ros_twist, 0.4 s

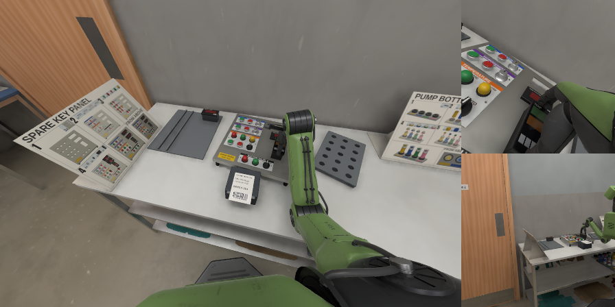R 557 -267 107, 0 1 -100, 90 -44 -1, 90, tips 15 -4 124, 24 100 125, 7 100 126, -10 43 55. Base. Camera 127 -8 581, 64 -7 -76, -10 -99 0

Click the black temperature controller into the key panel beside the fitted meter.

twist: {linear: {x: -0.001, y: -0.001, z: -0.013}, angular: {x: 0.00, y: 0.00, z: 0.00}}
gripper: {position: 0.075}
thumb: {thumb_x: 0.000, thumb_y: 0.000, thumb_z: 0.000}
index: {index_x: 0.000, index_y: 0.000, index_z: 0.000}
middle: {middle_x: 0.000, middle_y: 0.000, middle_z: 0.000}
ring: {ring_x: 0.000, ring_y: 0.000, ring_z: 0.000}
cmd_vel: {linear: {x: 0.000, y: 0.000}, angular: {z: 0.000}}
